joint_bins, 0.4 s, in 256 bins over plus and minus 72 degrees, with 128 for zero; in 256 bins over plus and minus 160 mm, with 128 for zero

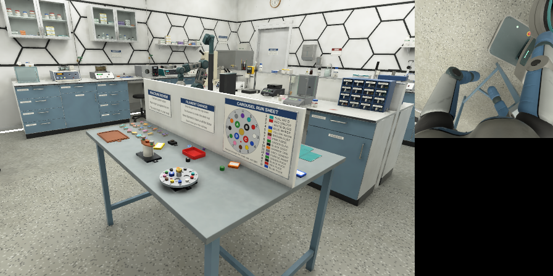R joints -4 -65 -25 134 0 71 -92, 299 200 981, 0 0 -100, -94 33 0, 31, tips 0 -25 157, 124 0 138, 0 25 157, -124 0 138. Torso joints 539. Base. Camera -1440 2155 1407, 54 -77 -33, -81 -58 2

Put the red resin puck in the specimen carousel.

128 128 128 128 128 128 128 49 128 128 128 128 128 128 128 128 128 128 128 128 128 61 134 110
